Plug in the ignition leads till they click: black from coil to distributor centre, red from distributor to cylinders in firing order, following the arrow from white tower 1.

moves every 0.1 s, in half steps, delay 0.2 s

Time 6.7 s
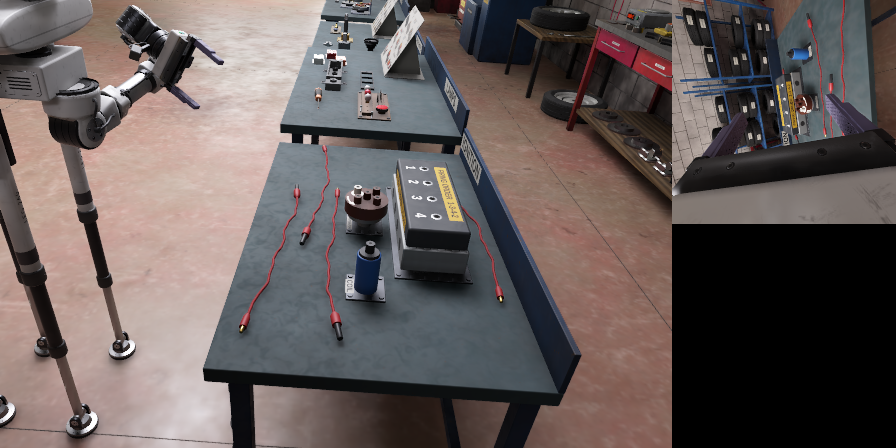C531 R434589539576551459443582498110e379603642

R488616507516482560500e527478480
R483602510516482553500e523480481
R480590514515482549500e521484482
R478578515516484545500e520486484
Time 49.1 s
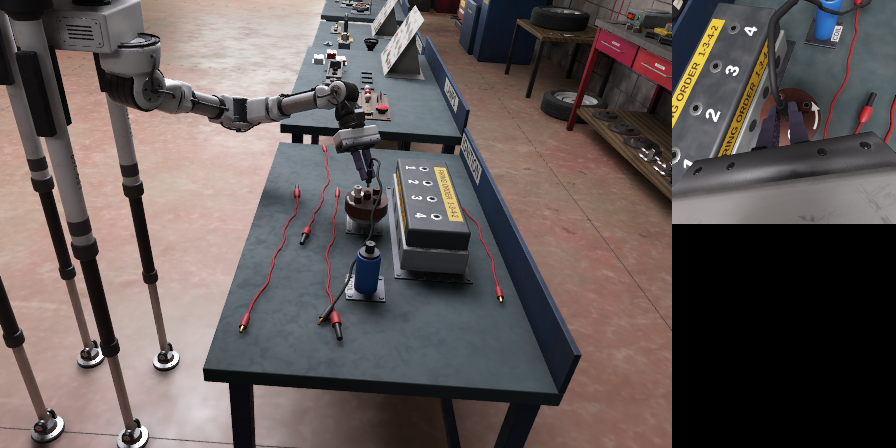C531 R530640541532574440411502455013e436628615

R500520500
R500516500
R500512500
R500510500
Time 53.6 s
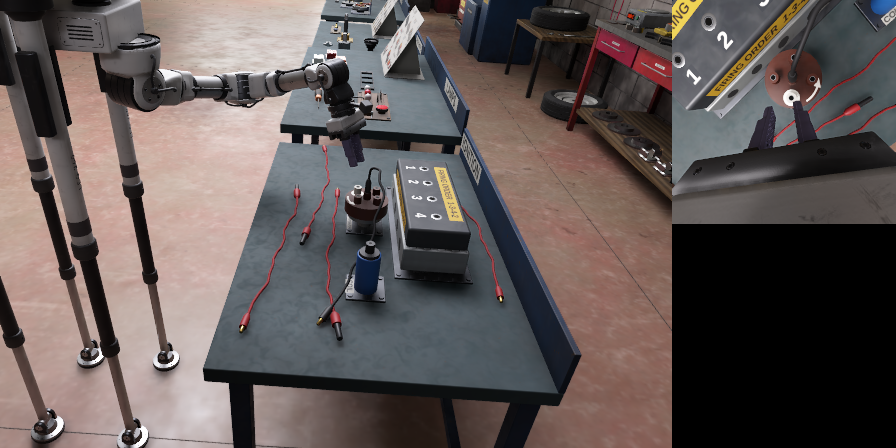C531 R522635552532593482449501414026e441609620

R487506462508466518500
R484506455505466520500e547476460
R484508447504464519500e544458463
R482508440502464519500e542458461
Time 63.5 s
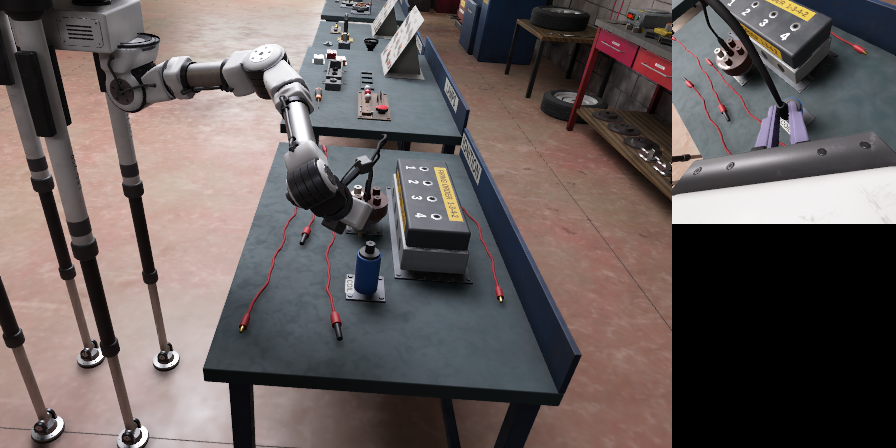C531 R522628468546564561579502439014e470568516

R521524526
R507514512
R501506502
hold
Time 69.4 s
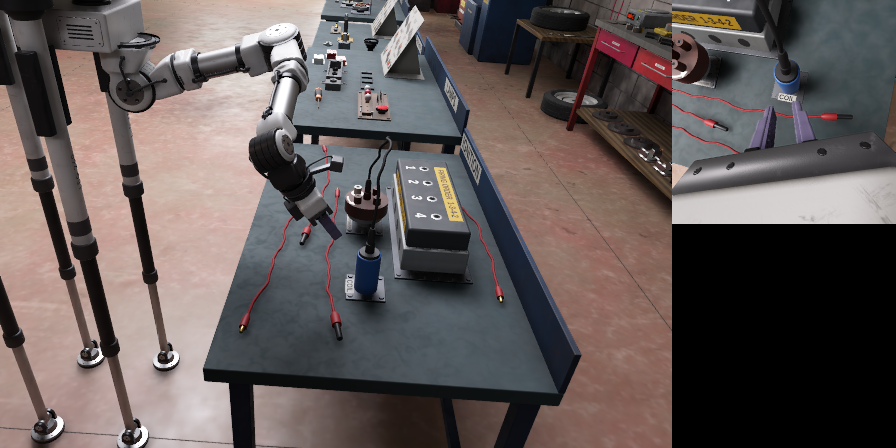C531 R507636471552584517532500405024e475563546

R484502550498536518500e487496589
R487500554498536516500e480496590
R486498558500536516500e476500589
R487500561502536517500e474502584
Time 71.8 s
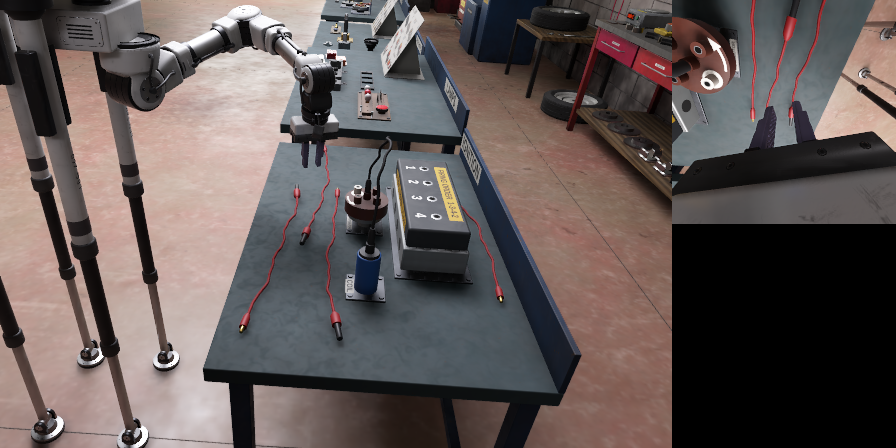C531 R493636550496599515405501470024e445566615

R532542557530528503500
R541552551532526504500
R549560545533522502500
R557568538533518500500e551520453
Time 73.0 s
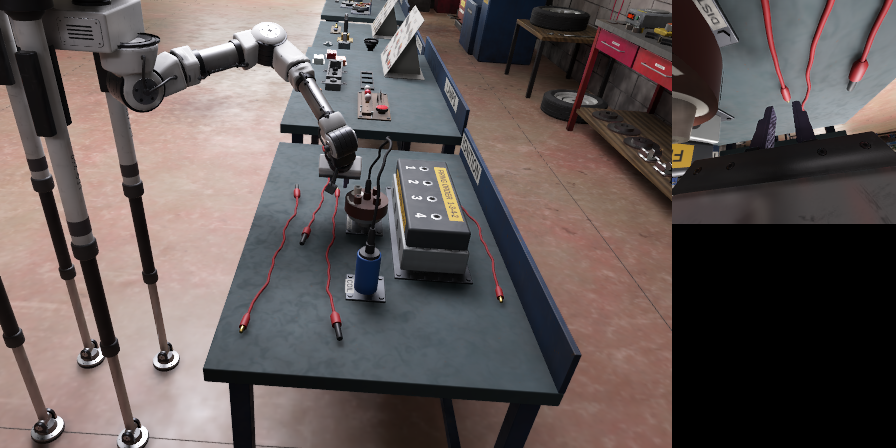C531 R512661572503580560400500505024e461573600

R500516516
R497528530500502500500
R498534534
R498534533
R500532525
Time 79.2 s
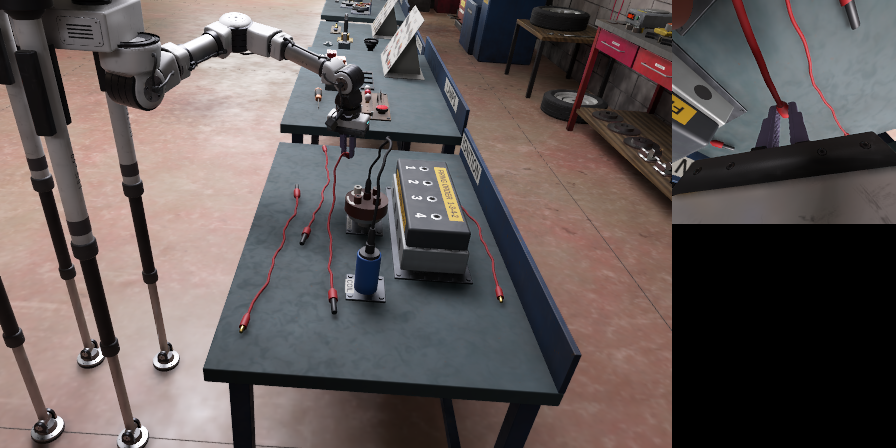C531 R519647591505599511407501536013e436573624

R528486460463502516500e536532478
R529486456463502516500
R535484451461502515500
R538484445461502515500
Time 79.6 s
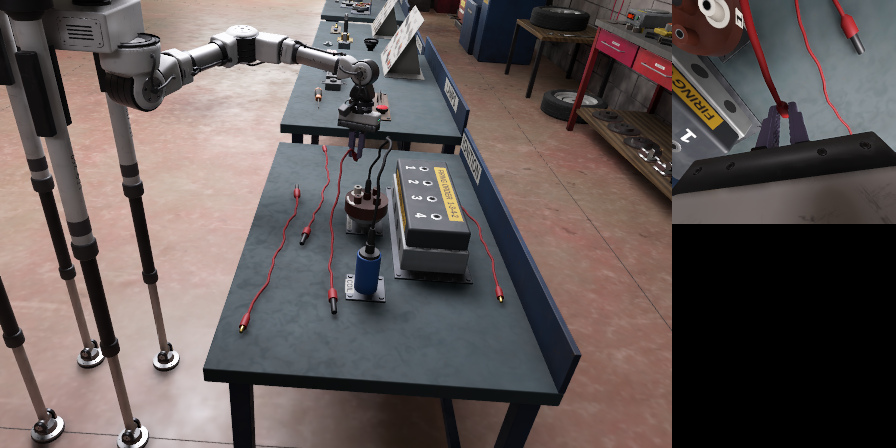C531 R525644583493598481408501538013e444582620

R541484440463502516500
R542484436463500516500
R545482435463500516500e561526426
R545480435463500516500e562520414
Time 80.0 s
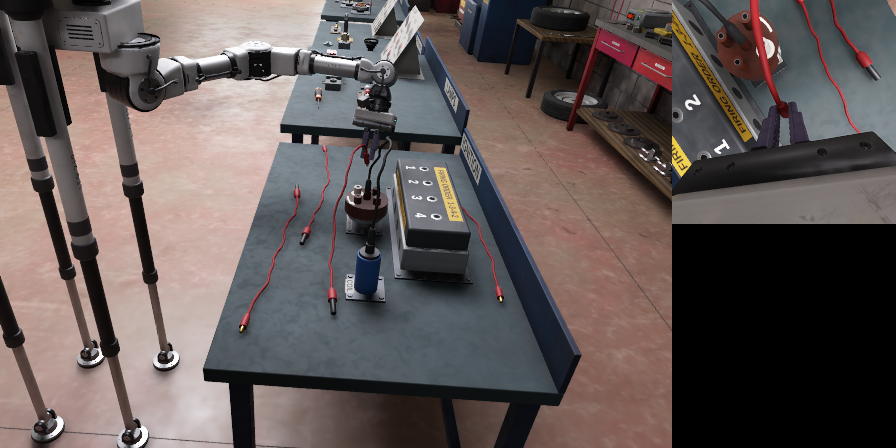C531 R532641573483589458408501539013e453588612

R536482426466500514500e558520415
R523488421471500511500e541522432
R503494420482500508500e513522472
R486498423491500504500e492514508
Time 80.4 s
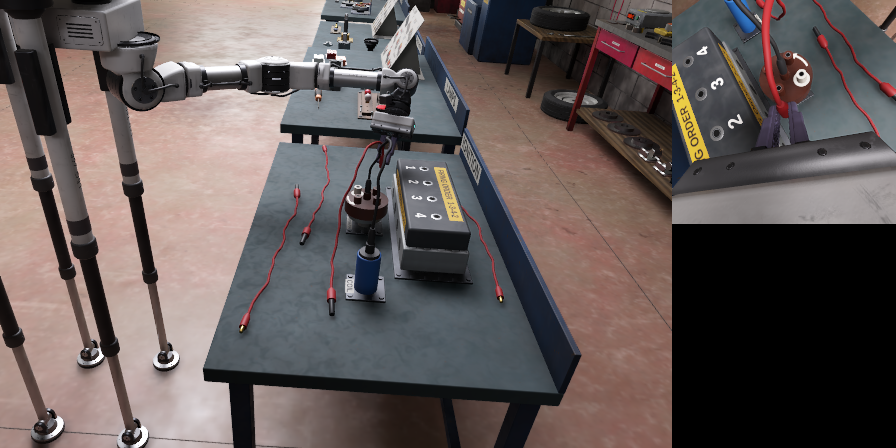C531 R541637559474573437408501539013e466593595

R475504426
R473508434
R477512449
R485514468
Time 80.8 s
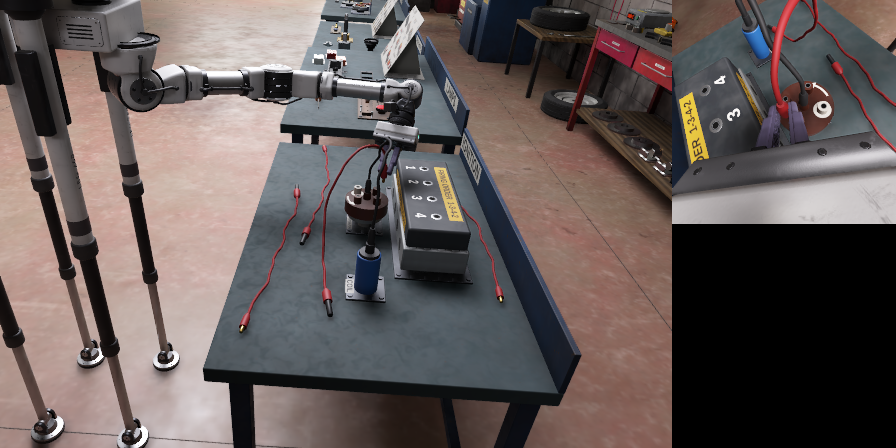C531 R539637542471566431408501539013e466597594

R494508484
R497504495
hold
hold
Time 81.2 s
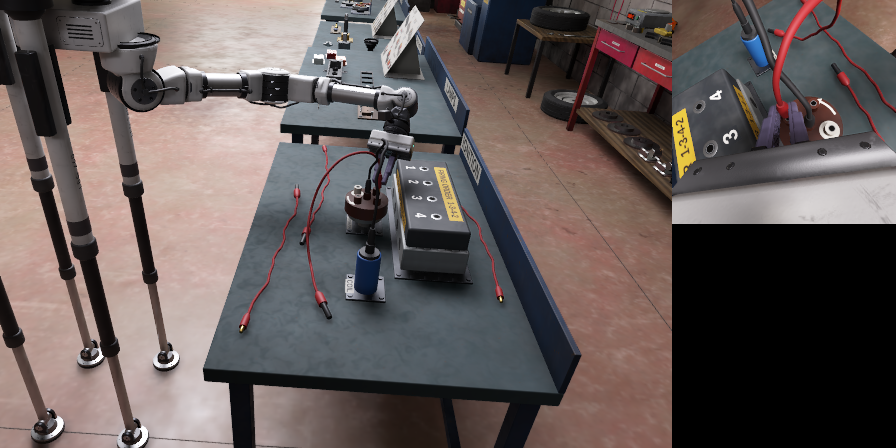C531 R536639535472566431408501539013e465600596

R500510500
R502518500502500500500
R502520500
R500516500
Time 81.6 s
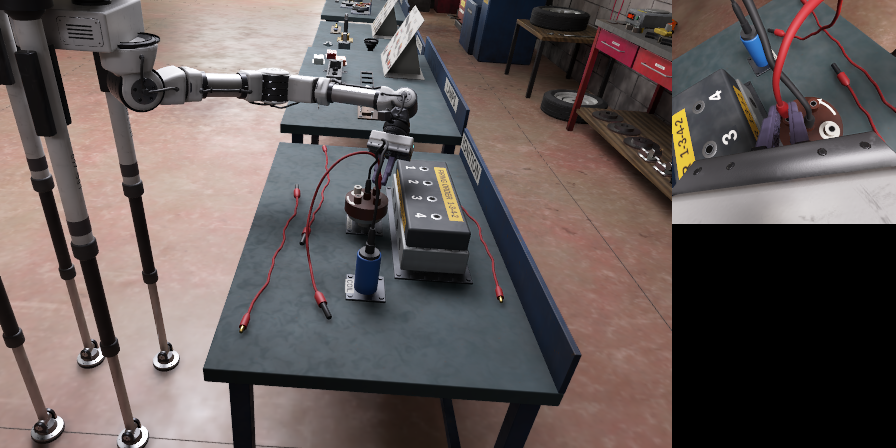C531 R536640535472566431408501539013e465600596

R500514500e500498500
R500512500
hold
hold
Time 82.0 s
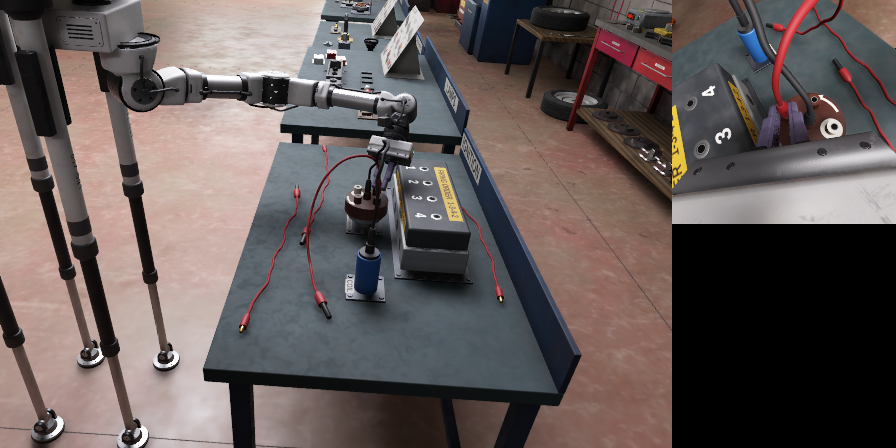C531 R536643535471566431408501539013e465601595

R500508500
hold
R500510498
R500518498504500501500
R500528498506500501500
R500538498
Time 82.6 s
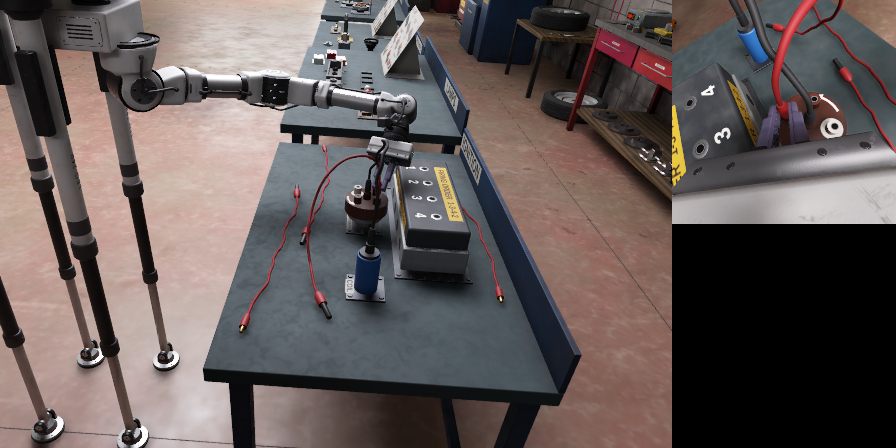C531 R536644535471566431408501539013e465601595

R500540498506500501500
R500550498508498502500
R500556498510500500500
R500550498510500500500
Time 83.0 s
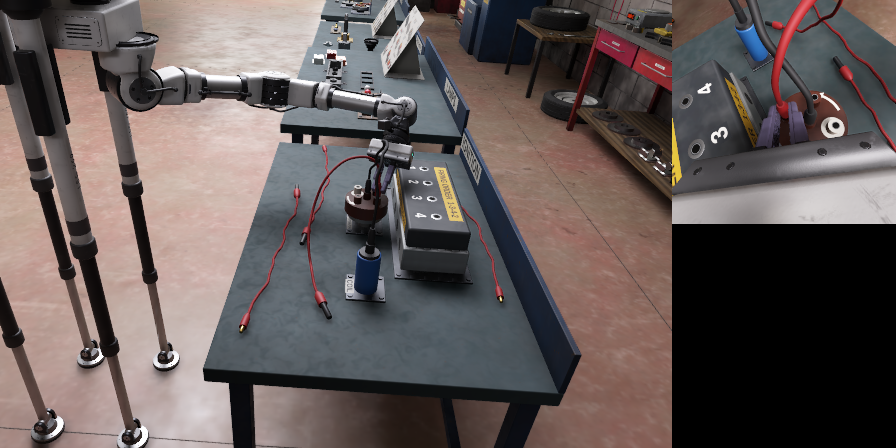C531 R536645535471566431408500539013e465602594

R500548498
R500536498508500500500
R500522498504500499500
R500510500502500499500
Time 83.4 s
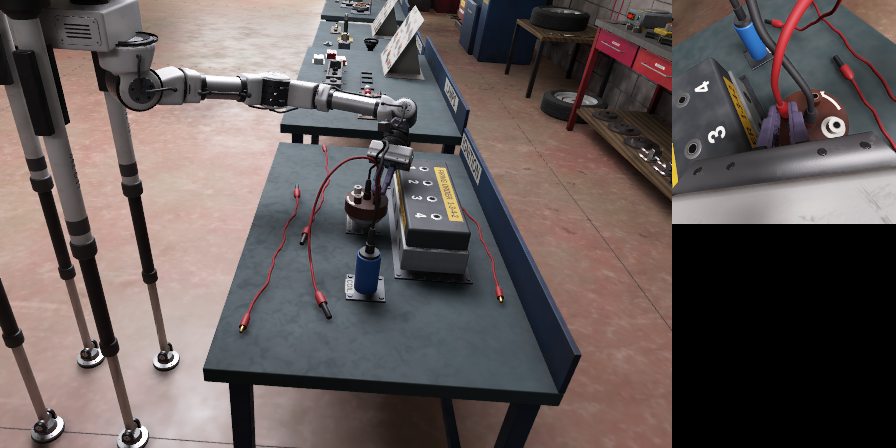C531 R536646535471567431408500539013e466603593

R500500500500500498500
R500498500
hold
hold
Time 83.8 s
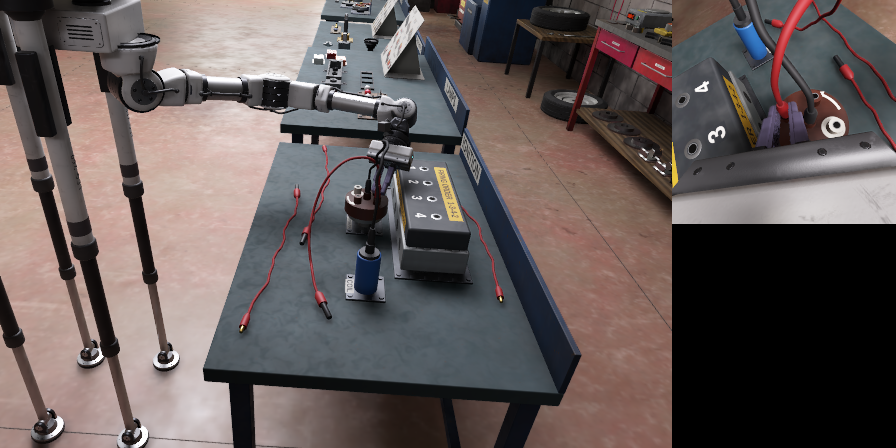C531 R536646535471567431408500539013e465603595

R500498500498500500510
R500498500498500500507e497492503
hold
hold
hold
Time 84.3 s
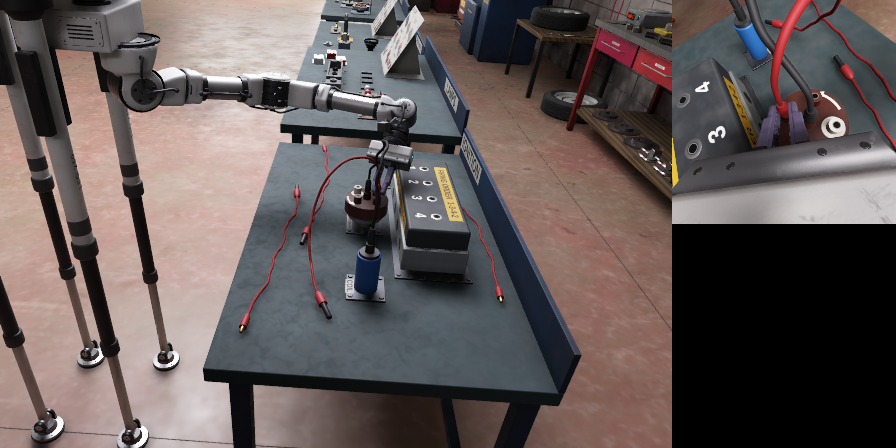C531 R536646535471566431408501539013e465603595

hold
R504494509
R509480523
R517460541502496499510
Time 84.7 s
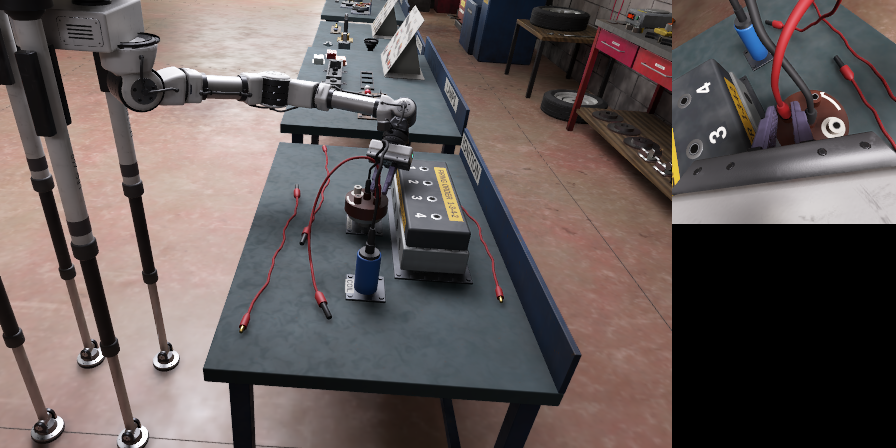C531 R536646535471566431408501539020e465602595

R523444557504494499500
R524442563509486498500
R520454554515476496500
R511470542520470495500e466462554
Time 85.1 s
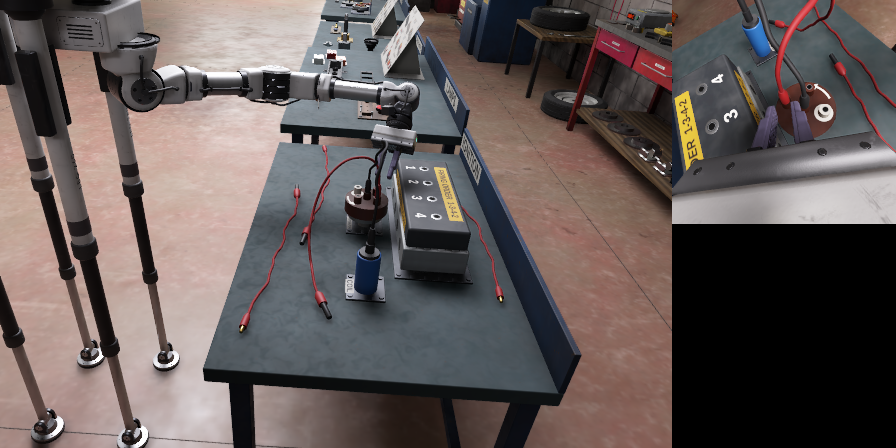C531 R540637544474568431407501536020e465598595

R502484525520468495500e464464555
R499496514519468496500
R498502510521466497500
R496502507521466499500
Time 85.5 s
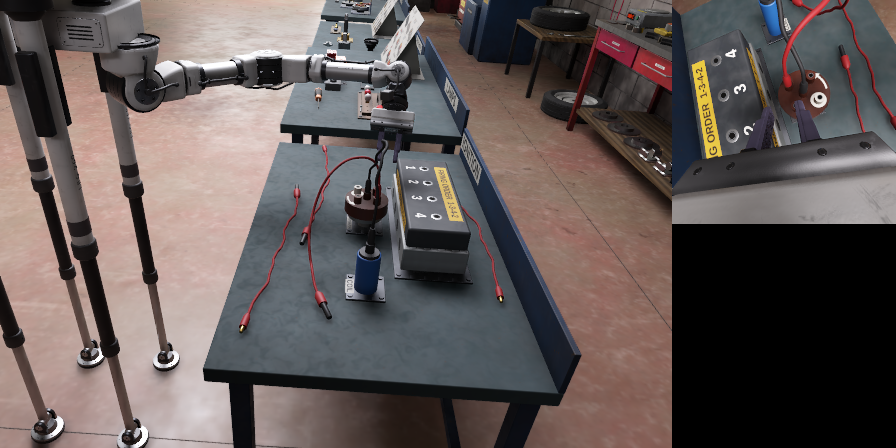C531 R541631552491578438401501516030e460590604

R494502509520468501500
R494502509520468501500e481458518
R494502509522468503500e481448512
R492500508521468505500e486450505
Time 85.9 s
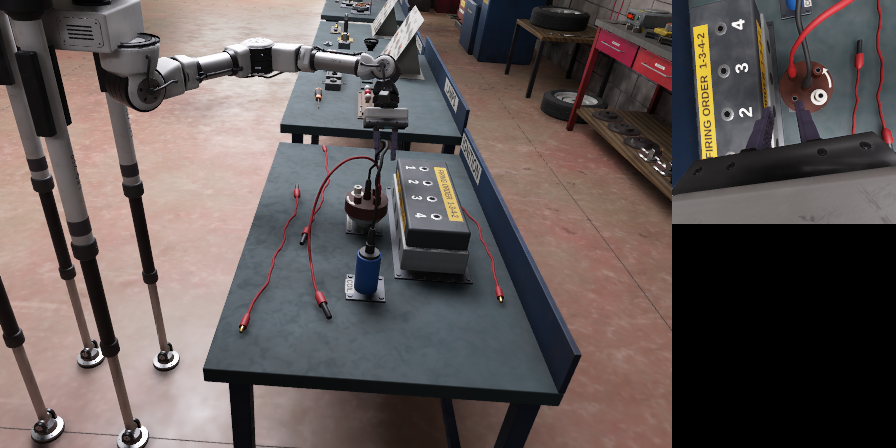C531 R540632554505586449400501492030e453585612

R490500508521468505500
R490500508519466507500
R486500507519466507500
R485500504519466509500
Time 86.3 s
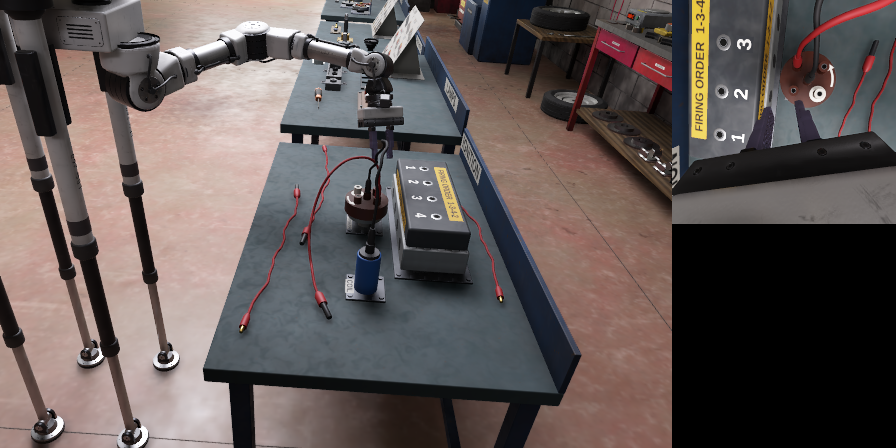C531 R539632555512593465405501469030e450575613

R483498502518468511500e502456482
R482498500516468510500e503454478
R480498499516466512500e505464481
R478498499514466512500e507486487
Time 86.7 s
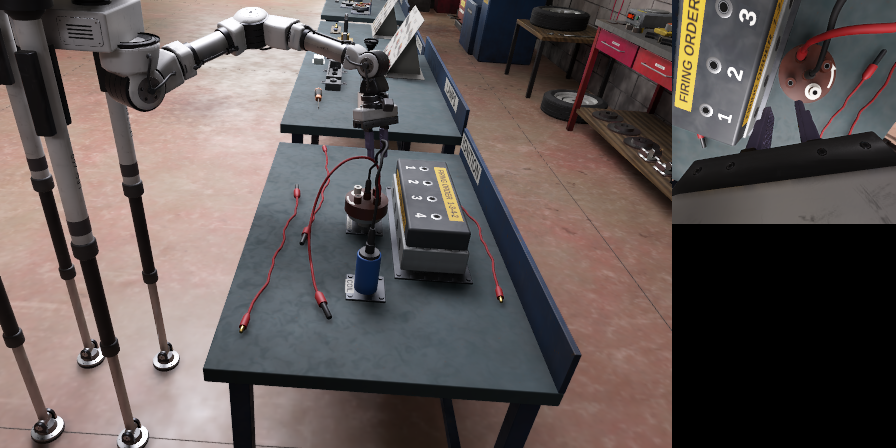C531 R535632556512598482417500444030e450563610

R476498496514466512500e509492488
R475500494513466513500e510494486
R475498492511468513500e511500488
R477498494508474510500e507508496
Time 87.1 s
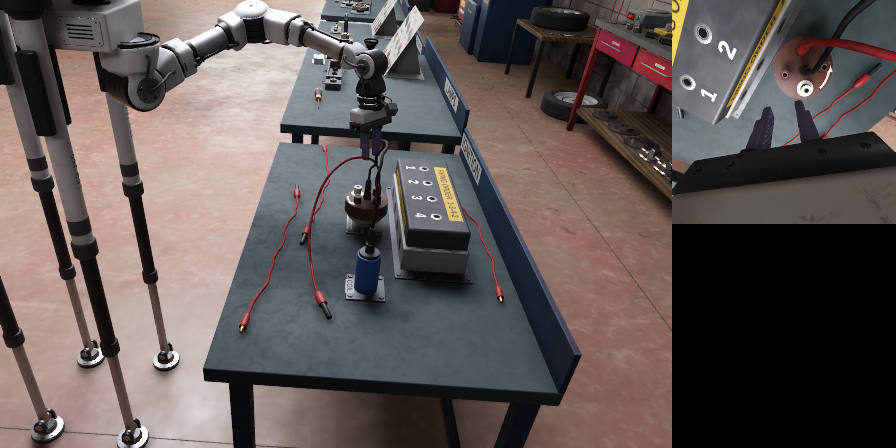C531 R531631556508599493431500428030e451561608

R483498496506480508500
R488500497503488505500
R497500497501494502500
R498500500
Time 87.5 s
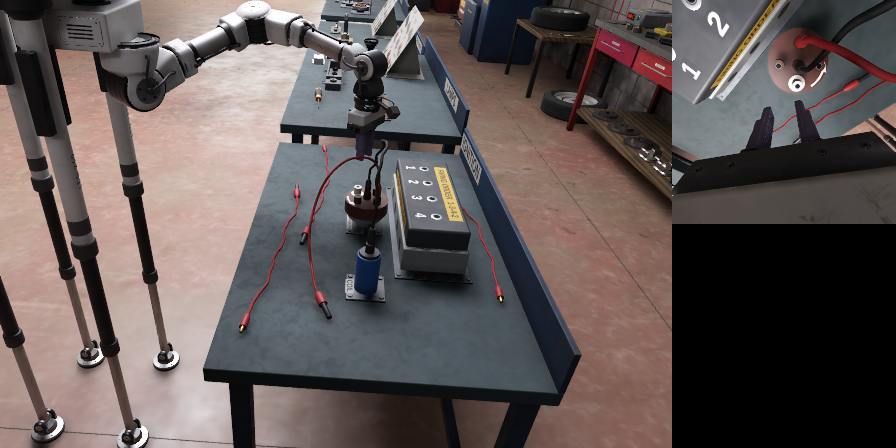C531 R526631555502600500445501417030e452561606

hold
hold
R495498497501494504500
R487498495502486507500
R478498490506476510500e506502493
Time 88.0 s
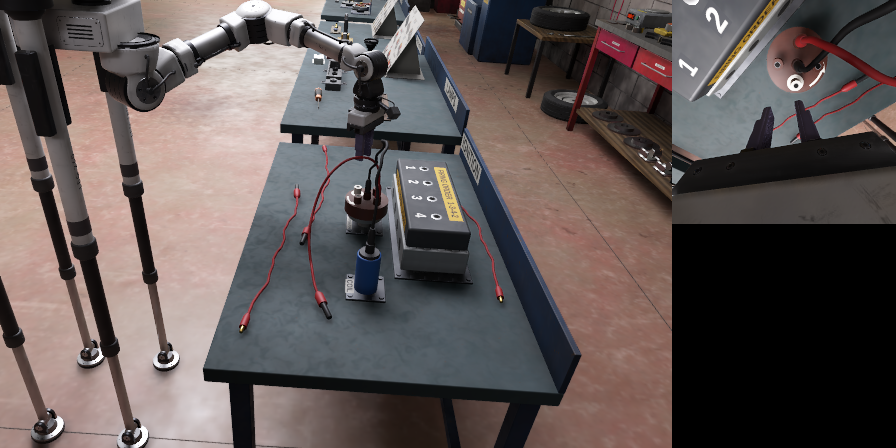C531 R526631554501600500446501416030e452561606

R470498487505470512500e509512496
R467498484505466514500
R465496481504466515500
R462496480504466515500
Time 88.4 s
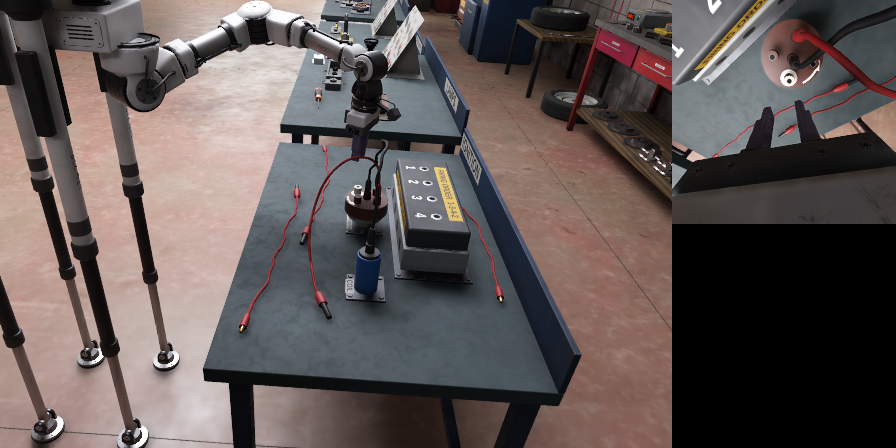C531 R522630552495600502459500409030e454562605

R462496478504464515500
R462496480502464517500
R462496478500464516500
R462496478500464516500e499492498
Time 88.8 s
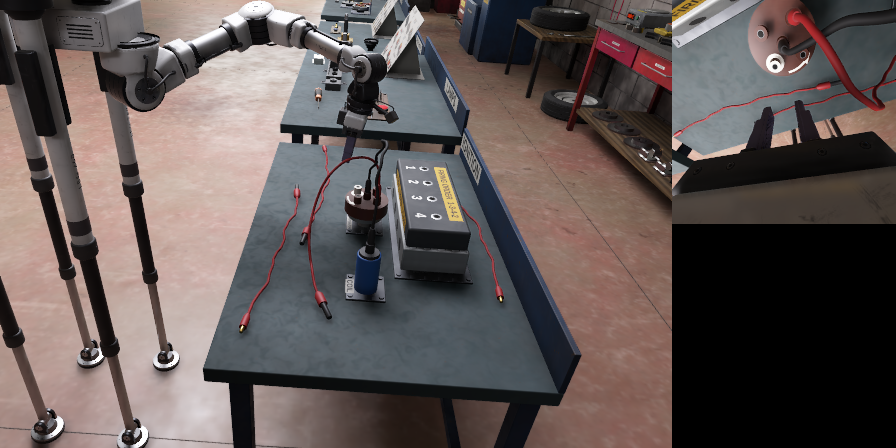C531 R514630548484599503484500401030e455561603

R462496477500464516500e496490499
R464494477498464516500
R465496475496464516500e495516513
R465498473496464516500e495530519
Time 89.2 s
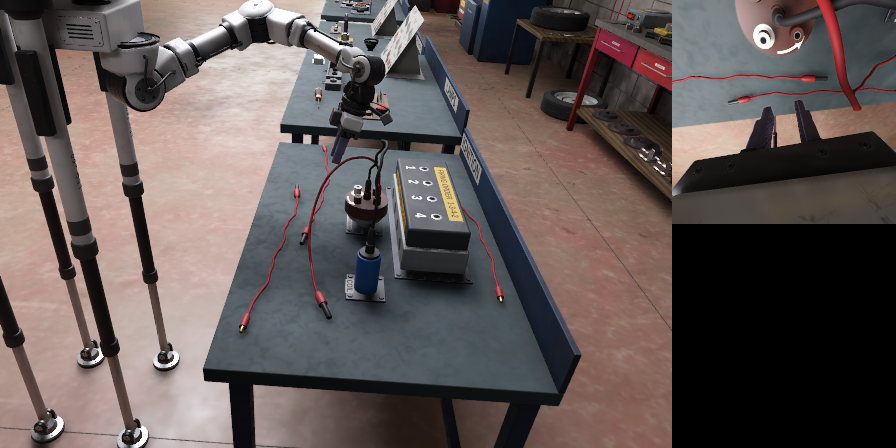C531 R506629544472596497510500400030e455559603

R468500472495464513500
R470500470495464513500
R473502467495464513500
R476506463493462513500
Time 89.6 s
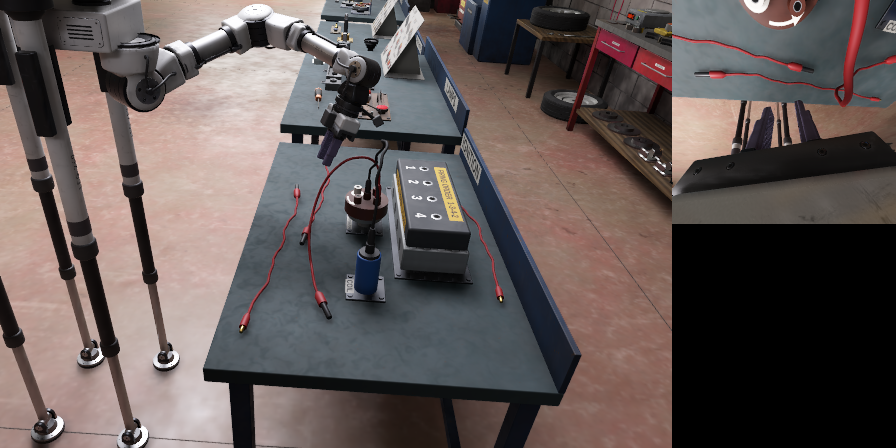C531 R499628537464592485538500408030e453564606

R479510460493462511500
R482512456492462508500
R485514453492464508500e494504509
R487516452492462508500
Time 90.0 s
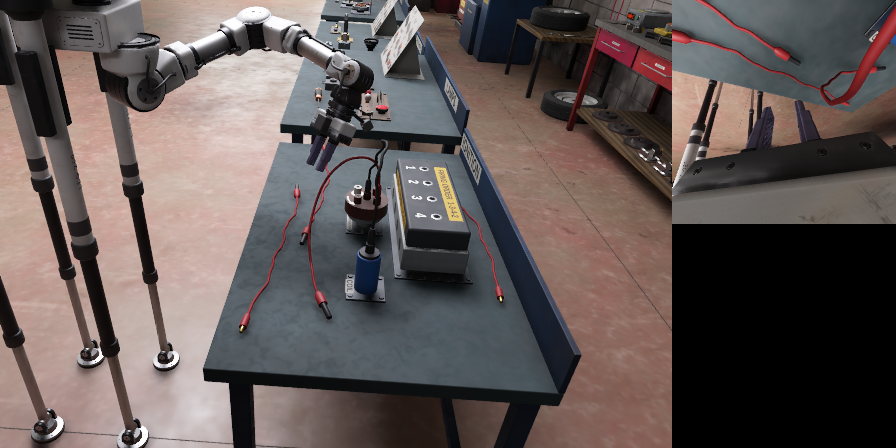C531 R494629531462589473559500419030e452565608

R490518448492462506500
R492522447492462506500
R495524443493462504500
R498528440493462504500e505502495
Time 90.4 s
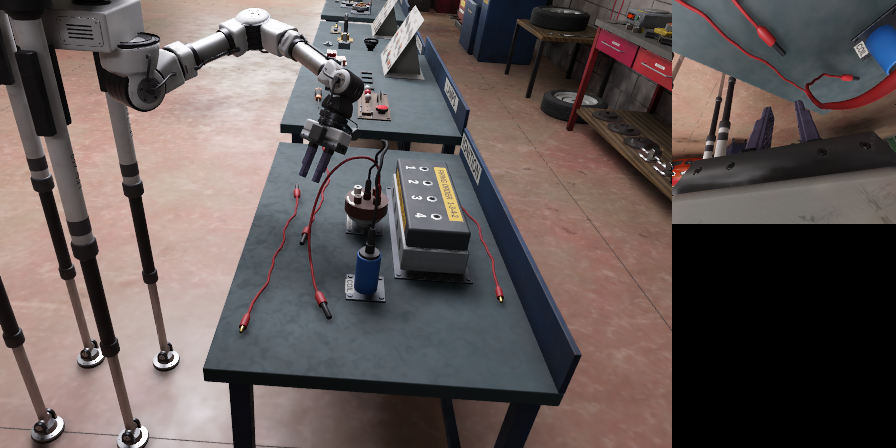C531 R491633520467585458579500438030e451567610

R502530439493462502500e509498490
R505532437493462502500e512496486
R507534436494460501500e515492481
R508536434494460501500e522486470
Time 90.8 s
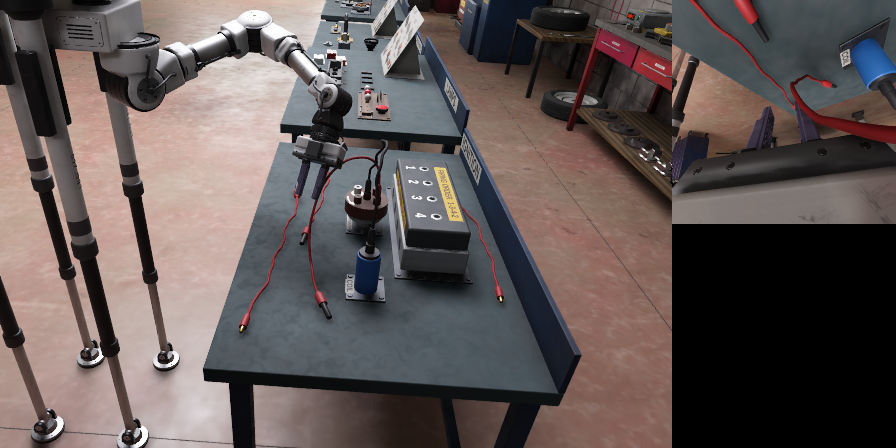C531 R491639507479581445594500465030e453568608

R508536432494462501500e526476459
R511538431494462501500e531462442
R511540431494460499500e533446422
R510540432494460499500e532424393
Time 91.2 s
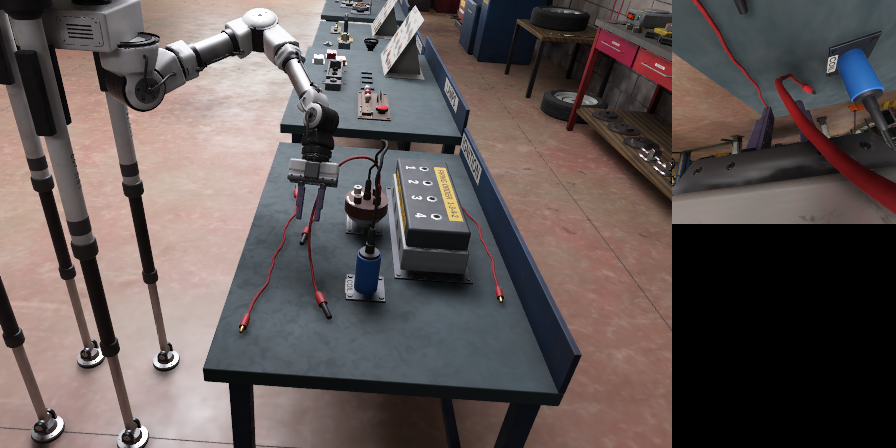C531 R493647493495578438600500492030e458563600

R507536436494464499500e527408363
R509526453496472499500
R508514469498482500500
R505508479498488500500e503474443
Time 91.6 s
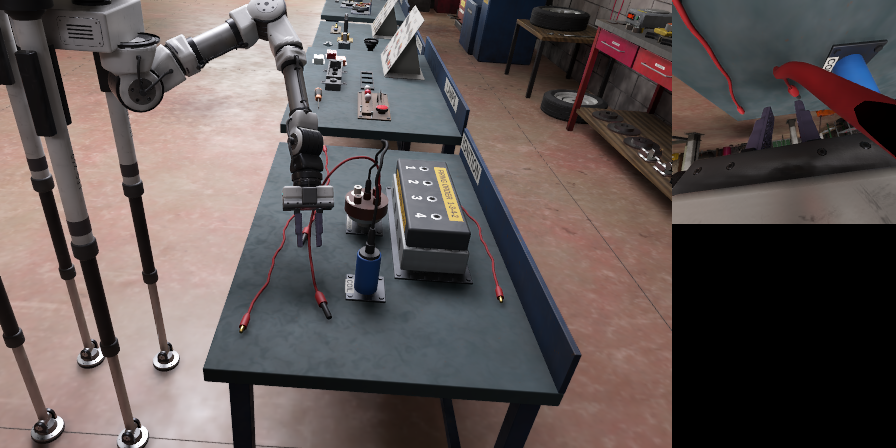C531 R494654481510576436599501516030e463551582

R503510480498488500500e504488456
R504512483499488498500e507496465
R504512483500488498500e506500466
R503514478498488500500e507500463
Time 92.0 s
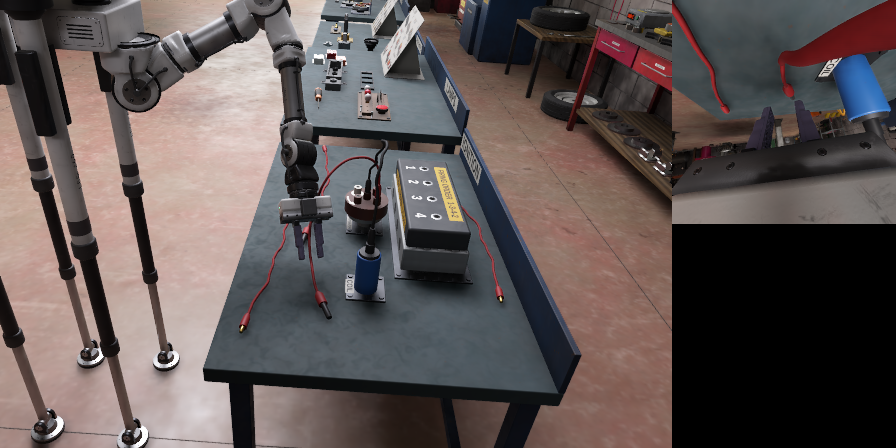C531 R496657475518575436596501527030e465545568

R503516478498486501500e508502459
R502510484
hold
hold
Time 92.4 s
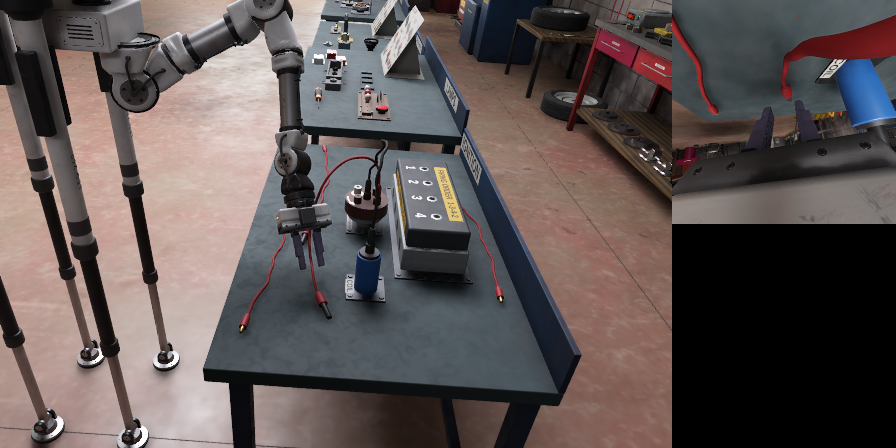C531 R497660471524574437593500536030e466545560

hold
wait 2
R500498498
hold
hold
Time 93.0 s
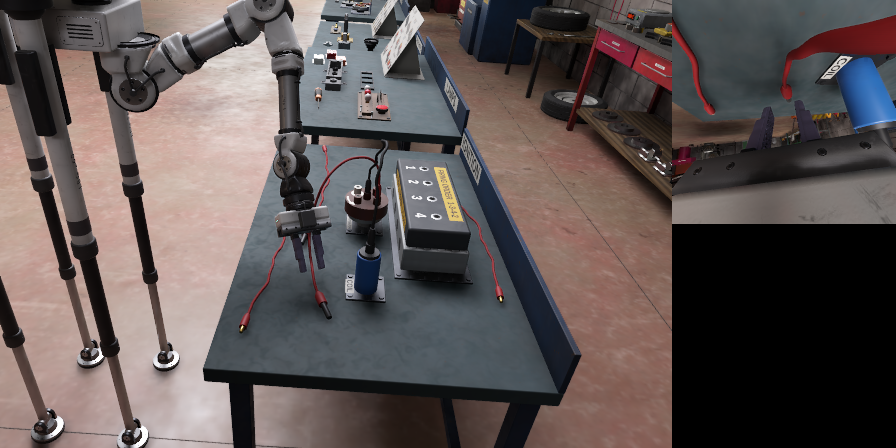C531 R497660470524574438593501537030e466545559

hold
R507514487504500499500
R514528475508502500500
R518536467508502502500
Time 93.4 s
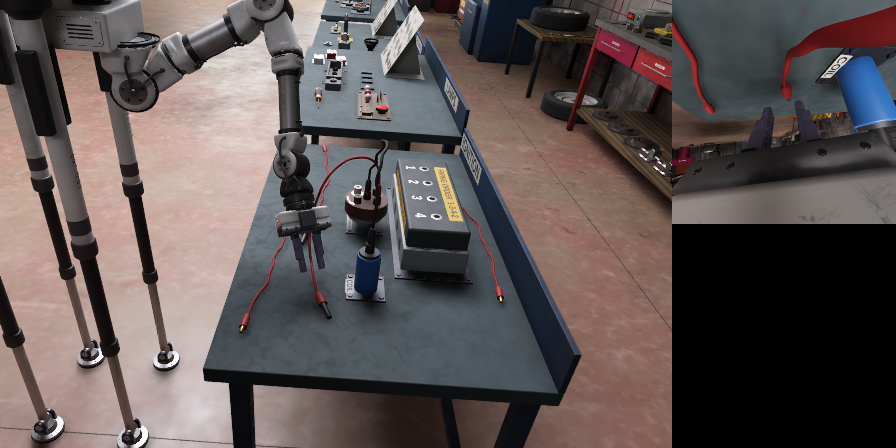C531 R497660470525574438593501537030e466545559

R517536471505502503500
R512534476504502501500
R509532480e509520463
R507530481
